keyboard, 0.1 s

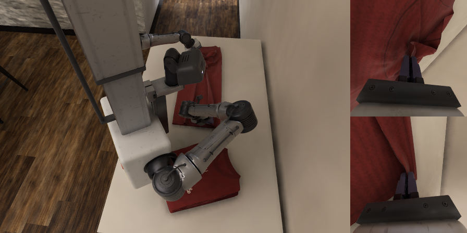R 162 1068 726, 74 67 8, 68 -73 -9, 4. L 134 1042 1231, 61 79 0, 78 -60 20, 4. Base. Camera 1905, -2 82 58, 100 3 0

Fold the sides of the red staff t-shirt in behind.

R> f2 l1 x3 L> f6 k1 l1 z2
